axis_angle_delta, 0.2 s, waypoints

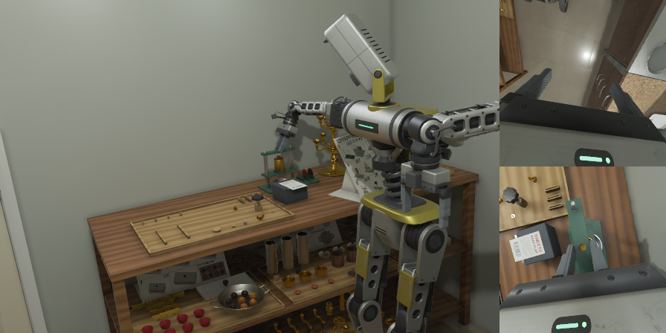R 61 -733 191, 50 0 -87, 0 -100 0, 28. L 286 442 299, 0 0 -100, 0 100 0, 110. Base. Camera 1091 1278 774, -38 -88 -28, -90 42 -9

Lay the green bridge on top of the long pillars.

right position: 0.0 0.0 0.0; gripper: 4.2
left position: 0.0 0.0 0.0
base: 0.0 0.0 0.0
